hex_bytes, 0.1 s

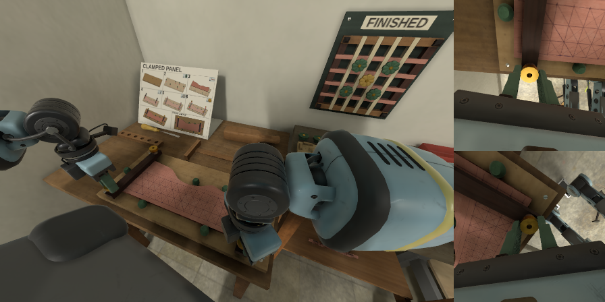R 37 359 117, 0 100 0, 38 0 -92, 29. L -336 358 261, -1 100 -1, 87 0 -49, 28. Base. Head 29 41. Camera 1229, 0 66 75, 100 0 0

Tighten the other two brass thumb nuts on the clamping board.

80080180080B804816FFF7FE7FB8017FF80281DFFF800800800800800
